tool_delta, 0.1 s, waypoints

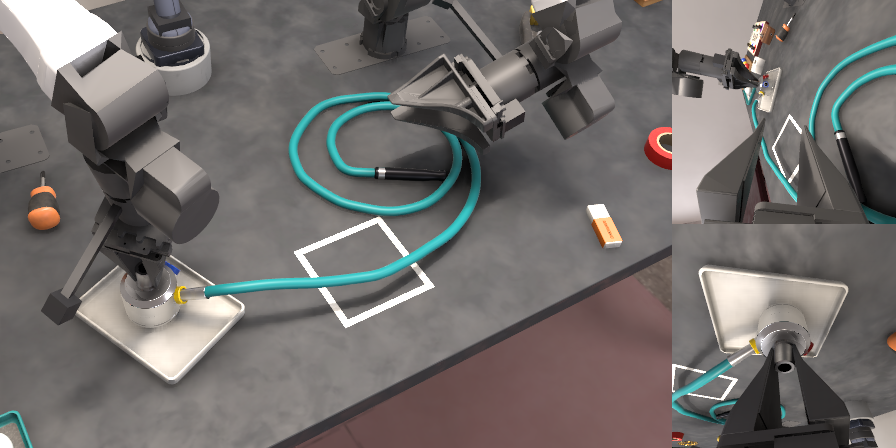R -157 735 534, 8 97 24, -96 1 29, 19. L 115 682 758, -85 35 -40, 20 91 37, 40. Camera 800, 4 77 64, 100 -6 0

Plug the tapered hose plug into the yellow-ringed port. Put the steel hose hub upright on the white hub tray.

R500500500499500499507 L500500500500500500500
